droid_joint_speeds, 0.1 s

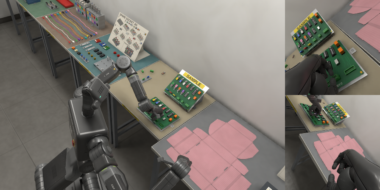R joints 43 82 -8 105 106 -85 -23, 412 -401 152, 0 0 -100, 71 71 0, 5, tips 18 32 107, 18 61 108, 7 44 75, -10 40 66, -21 39 59. L joints 123 15 -118 110 72 -76 116, 490 40 39, 0 0 -100, -94 -33 0, 0, tips 17 -35 106, 18 -57 108, 6 -43 74, -10 -40 66, -21 -39 59. Torso joints 217. Base. Camera -55 -916 1346, 29 65 -70, 93 -36 5

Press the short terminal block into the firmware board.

[0.00, 0.00, 0.00, 0.00, 0.00, 0.00, 0.00, 0.94, 0.000, 0.000, 0.000, 0.000, 0.000, 0.000, 0.000, 0.000, 0.000, 0.000, 0.000, 0.000, 0.000, 0.000, 0.000, -0.02, 0.00, -0.01, 0.02, -0.02, 0.00, 0.03, 1.00, 0.001, -0.009, 0.001, -0.004, 0.014, -0.001, 0.000, 0.000, 0.000, 0.000, 0.000, 0.000, 0.000, 0.000, 0.000, 0.000, 0.000, 0.000, 0.00]
